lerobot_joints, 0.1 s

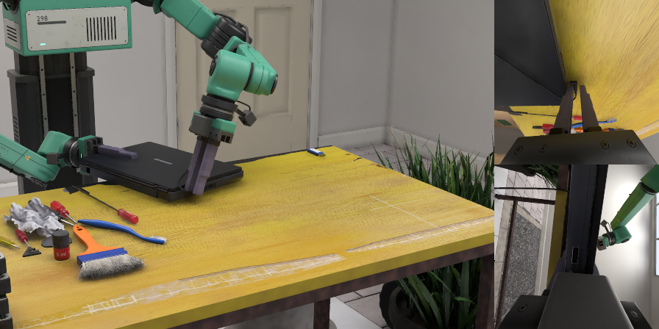R joints -13 30 -65 90 -121 -53 43, 298 41 735, 90 43 1, -1 0 100, 27. L joints 55 25 -53 56 -108 79 125, 537 74 750, 4 -34 -94, 96 27 -6, 12. Torso joints 673. Camera 1811 -553 1230, -83 48 -29, 50 87 1
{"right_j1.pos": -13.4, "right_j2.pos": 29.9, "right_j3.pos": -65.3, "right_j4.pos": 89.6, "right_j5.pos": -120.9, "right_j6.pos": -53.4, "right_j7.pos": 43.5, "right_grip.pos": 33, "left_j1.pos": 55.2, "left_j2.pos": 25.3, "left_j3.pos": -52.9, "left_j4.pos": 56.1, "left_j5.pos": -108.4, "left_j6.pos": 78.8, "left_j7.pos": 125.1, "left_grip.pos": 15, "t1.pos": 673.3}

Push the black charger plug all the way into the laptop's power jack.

{"right_j1.pos": -13.2, "right_j2.pos": 29.8, "right_j3.pos": -65.2, "right_j4.pos": 89.6, "right_j5.pos": -120.9, "right_j6.pos": -53.3, "right_j7.pos": 43.4, "right_grip.pos": 0, "left_j1.pos": 55.6, "left_j2.pos": 25.8, "left_j3.pos": -52.8, "left_j4.pos": 57.1, "left_j5.pos": -108.0, "left_j6.pos": 79.8, "left_j7.pos": 125.6, "left_grip.pos": 16, "t1.pos": 673.5}
